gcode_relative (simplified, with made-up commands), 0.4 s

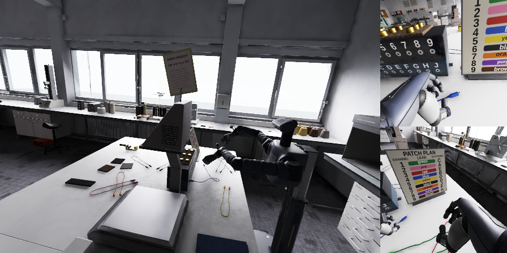R 460 -361 211, 30 37 -88, 64 -76 -10, 7, tips 18 31 107, 18 63 108, 6 43 74, -10 40 66, -22 39 60. L 611 -209 50, 17 -44 -88, -93 -36 0, 7, tips 17 -31 106, 18 -63 108, 6 -44 74, -10 -41 66, -22 -39 59. Base. Camera 594 1213 761, 14 -96 -25, -98 -16 7

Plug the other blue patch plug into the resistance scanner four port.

T1 G91 G1 X0.0 Y0.0 Z0.0 A0.0 B0.0 C0.0 S6.8
T2 G91 G1 X5.6 Y-4.5 Z-8.2 A0.0 B0.0 C-0.5 S11.2
T2 M100 (thumb) 0.6 3.0 0.8
T2 M100 (index) -1.0 -3.1 0.1
